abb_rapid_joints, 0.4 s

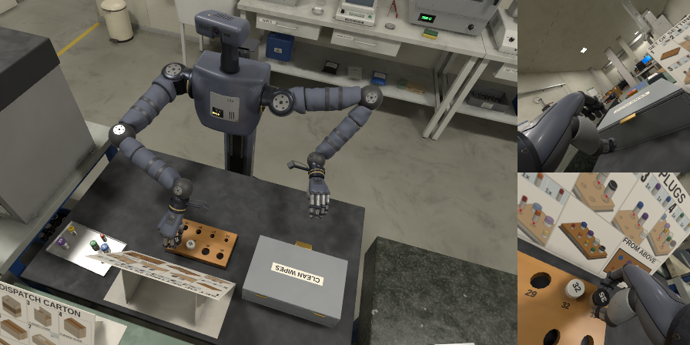R joints 80 18 -97 88 -138 77 -89, 605 -28 853, 0 0 -100, 98 -19 0, 26, tips 15 24 124, 24 66 126, 5 64 125, -10 40 59, -21 40 53. L joints 39 109 -91 138 -54 -60 137, 397 439 957, 70 15 -70, -68 -15 -72, 50, tips 15 -15 124, 21 -79 126, 4 -79 125, -12 -80 122, -27 -82 110. Torso joints 670. Base. Camera 1116 363 2005, -62 -12 -77, -27 96 6
T_ROB_R: MoveAbsJ [79.6,17.6,-97.5,87.9,-137.7,76.9,-88.8], vmax, fine, tool0;
T_ROB_R: g_MoveTo 26.4;
T_ROB_R: Set_thumb [15.1,23.5,124.3];
T_ROB_R: Set_index [23.7,65.5,125.9];
T_ROB_R: Set_middle [5.2,64.3,125.2];
T_ROB_R: Set_ring [-9.9,40.1,58.5];
T_ROB_R: Set_little [-21.3,39.7,53.3];
T_ROB_L: MoveAbsJ [38.8,109.0,-91.2,138.2,-53.7,-59.7,137.2], vmax, fine, tool0;
T_ROB_L: g_MoveTo 49.6;
T_ROB_L: Set_thumb [14.6,-14.5,124.3];
T_ROB_L: Set_index [21.1,-79.3,125.7];
T_ROB_L: Set_middle [4.3,-78.9,125.3];
T_ROB_L: Set_ring [-12.4,-80.0,121.8];
T_ROB_L: Set_little [-27.4,-82.1,109.6];
Set_torso [670.3];
Set_base [0.0,0.0,0.0];

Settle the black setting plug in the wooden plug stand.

T_ROB_R: MoveAbsJ [78.6,19.1,-97.3,88.6,-138.3,74.9,-88.0], vmax, fine, tool0;
T_ROB_R: g_MoveTo 11.7;
T_ROB_R: Set_thumb [18.1,54.1,113.5];
T_ROB_R: Set_index [21.0,46.8,119.2];
T_ROB_R: Set_middle [5.1,50.0,118.7];
T_ROB_R: Set_ring [-9.9,40.9,56.8];
T_ROB_R: Set_little [-21.2,40.4,52.4];
T_ROB_L: MoveAbsJ [38.8,108.9,-91.1,138.2,-53.5,-59.7,137.0], vmax, fine, tool0;
T_ROB_L: g_MoveTo 49.5;
T_ROB_L: Set_thumb [14.8,-15.1,124.3];
T_ROB_L: Set_index [21.1,-79.4,125.7];
T_ROB_L: Set_middle [4.3,-79.0,125.3];
T_ROB_L: Set_ring [-12.4,-80.2,121.8];
T_ROB_L: Set_little [-27.3,-82.1,109.6];
